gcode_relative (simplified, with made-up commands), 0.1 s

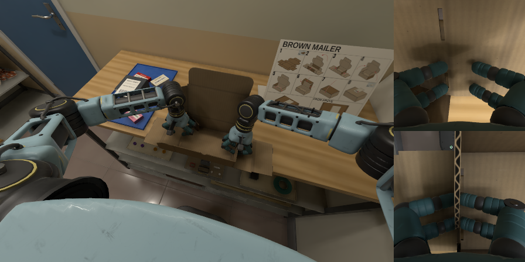R 411 -53 856, -26 0 -96, -1 100 0, 0, tips 19 -8 107, 19 6 107, -19 6 103, -19 -7 104. L 438 194 862, 1 0 -100, -1 100 0, 29, tips 19 23 109, 19 -22 109, -19 -24 110, -19 22 109. Base. Head 17 57. Camera 115 20 1425, 52 15 -84, 29 -96 0

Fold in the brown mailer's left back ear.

T2 G91 G1 X-1.8 Y15.9 Z0.1 A0.0 B0.0 C0.0 S28.7
